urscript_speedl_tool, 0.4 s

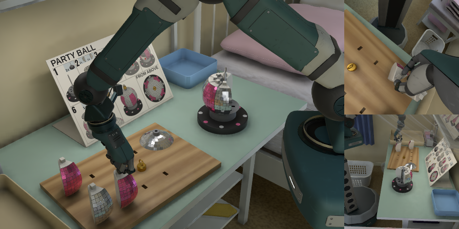R -154 686 828, -28 87 40, 66 48 -58, 0, tips 17 43 121, 17 69 108, 6 44 74. Base. Camera 833, -1 55 84, 100 1 0

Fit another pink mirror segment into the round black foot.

speedl(in_tool([-0.003, 0.013, 0.023, 0.00, 0.00, 0.00]), a=5)
rq_move(251)
set_thumb([0.000, -0.003, 0.002])
set_index([0.000, 0.000, 0.000])
set_middle([0.000, 0.000, 0.000])
set_base([0.000, 0.000, 0.000])
